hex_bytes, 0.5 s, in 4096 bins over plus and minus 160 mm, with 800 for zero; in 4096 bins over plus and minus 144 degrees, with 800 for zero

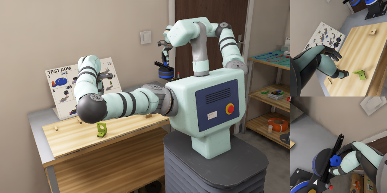R 108 457 1526, 5 98 -18, -25 19 95, 42, tips 13 12 104, 18 66 106, 3 67 105. L -231 461 1063, 0 100 0, 9 0 -100, 42, tips 13 -12 105, 20 -66 105, 5 -67 105. Base. Camera 692, -2 41 91, 100 5 0

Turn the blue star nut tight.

7FE8067FE7FF7F77DC8F98078408008007C18007FF7BC8018027FF7FF80080080078B800800800800800800800800800800800800
